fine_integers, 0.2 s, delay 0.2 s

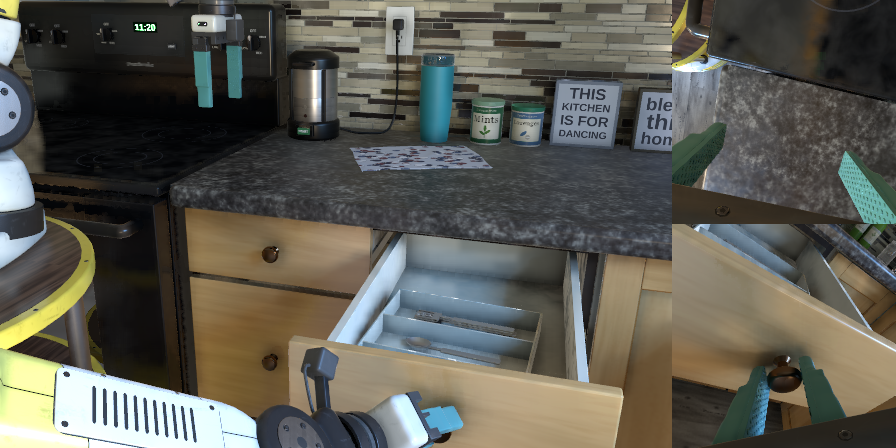R 739 58 43, 36 85 -37, 71 1 71, 31. L 243 568 304, 0 0 -100, 0 100 0, 110. Camera 811 -546 484, -28 90 -33, 96 30 1
73931,5767,4251,-13026,-21028,-16496,3098,24321,56817,30353,-1,-31396,32,11000

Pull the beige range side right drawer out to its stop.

74125,5161,4253,-13148,-21048,-16539,0,29687,54221,28450,-5410,-30960,-1422,7000
